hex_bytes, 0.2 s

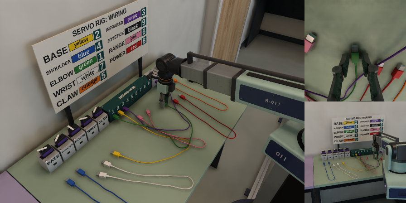R 65 788 909, 0 100 0, 55 0 83, 28. Base. Camera 1608, 0 65 76, 100 -1 0

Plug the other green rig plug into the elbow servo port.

7FB800809800800800B41800800800
